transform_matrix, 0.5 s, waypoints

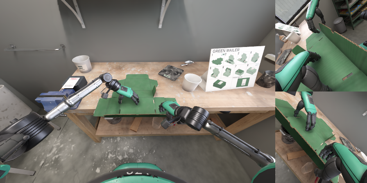R 371 -150 39, 12 2 -99, 95 29 13, 39, tips 15 20 124, 21 74 125, 4 74 126, -12 75 122, -28 77 110. L 473 60 16, 1 -2 -100, 5 100 -2, 96, tips 15 9 123, 21 -106 124, 4 -106 126, -13 -107 122, -28 -104 102. Base. Head 0 43. Camera 101 1 503, 70 0 -71, 0 -100 0
right matrix: -0.292 0.948 0.125 0.371 0.956 0.291 0.023 -0.150 -0.015 0.126 -0.992 0.039; gripper: 0.039; thumb: 0.015 0.020 0.124; index: 0.021 0.074 0.125; middle: 0.004 0.074 0.126; ring: -0.012 0.075 0.122; little: -0.028 0.077 0.110
left matrix: -0.999 0.052 0.013 0.473 0.051 0.998 -0.025 0.060 -0.015 -0.024 -1.000 0.016; gripper: 0.096; thumb: 0.015 0.009 0.123; index: 0.021 -0.106 0.124; middle: 0.004 -0.106 0.126; ring: -0.013 -0.107 0.122; little: -0.028 -0.104 0.102
base: 0.000 0.000 0.000
head: -0.005 0.748

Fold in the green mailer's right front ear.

right matrix: -0.528 0.849 0.035 0.437 0.849 0.528 0.010 -0.132 -0.010 0.035 -0.999 0.034; gripper: 0.040; thumb: 0.015 0.019 0.124
left matrix: -0.999 0.038 -0.001 0.472 0.038 0.999 0.013 0.061 0.001 0.013 -1.000 0.001; thumb: 0.014 0.007 0.123; index: 0.021 -0.105 0.124; middle: 0.003 -0.112 0.126
